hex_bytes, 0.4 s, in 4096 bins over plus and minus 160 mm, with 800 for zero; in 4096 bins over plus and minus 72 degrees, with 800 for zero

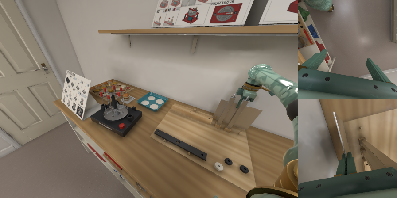R 556 376 485, 0 100 0, -55 0 -83, 3. L -712 192 22, 0 100 0, -91 0 -43, 110. Base. Head -25 34. Camera 1438, 0 55 83, 100 0 0

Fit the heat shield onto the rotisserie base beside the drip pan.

8027FC5FE800800800FFF800800800800800800000800800800800800
